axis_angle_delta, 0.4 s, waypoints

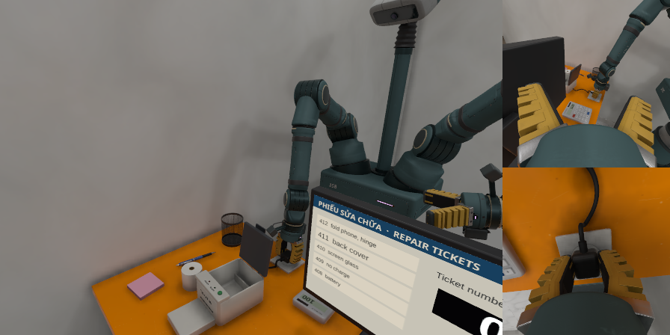R 529 -50 780, 13 0 -99, 1 -100 0, 34. L 505 299 1084, 34 -93 -15, -94 -34 -3, 87. Camera 1150 456 1356, -63 -70 -32, -75 66 1

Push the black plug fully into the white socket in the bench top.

right position: 0.1 0.0 -1.1; rotation: -0.23 -0.94 0.26 0.5; gripper: 0.2
left position: 0.1 0.0 -0.1; rotation: 0.00 1.00 -0.03 0.1; gripper: 8.7
